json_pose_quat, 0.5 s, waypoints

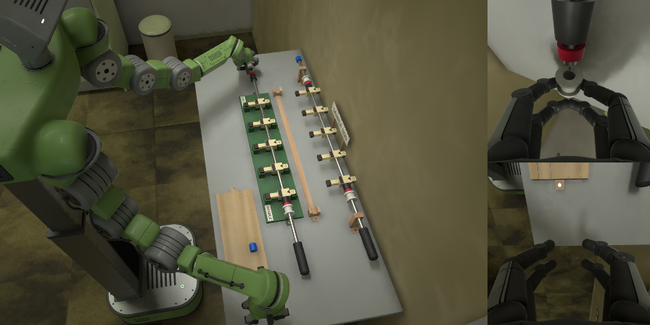R 460 -468 137, 0 2 -100, 100 1 0, 41, tips 19 -29 146, 18 29 147, -18 29 146, -18 -29 146. L 614 667 56, 35 50 -79, -91 0 -40, 19, tips 18 18 146, 18 -18 146, -18 -5 141, -18 5 141. Base. Camera 373 -697 1231, 8 56 -82, 99 -17 -1
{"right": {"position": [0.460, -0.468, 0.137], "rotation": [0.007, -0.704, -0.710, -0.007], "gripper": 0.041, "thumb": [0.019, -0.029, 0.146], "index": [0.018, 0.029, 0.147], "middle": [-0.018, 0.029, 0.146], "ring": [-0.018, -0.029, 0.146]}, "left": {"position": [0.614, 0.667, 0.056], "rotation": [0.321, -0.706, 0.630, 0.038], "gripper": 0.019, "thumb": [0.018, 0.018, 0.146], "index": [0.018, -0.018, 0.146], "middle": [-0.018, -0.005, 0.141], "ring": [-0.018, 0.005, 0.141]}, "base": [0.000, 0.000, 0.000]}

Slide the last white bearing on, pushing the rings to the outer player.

{"right": {"position": [0.459, -0.467, 0.138], "gripper": 0.042, "thumb": [0.018, -0.028, 0.146], "index": [0.018, 0.029, 0.146]}, "left": {"position": [0.614, 0.548, 0.054], "rotation": [0.323, -0.707, 0.627, 0.042], "gripper": 0.005, "thumb": [0.018, -0.016, 0.126], "index": [0.018, 0.028, 0.115], "middle": [-0.018, 0.025, 0.118], "ring": [-0.018, -0.027, 0.119]}, "base": [0.000, 0.000, 0.001]}
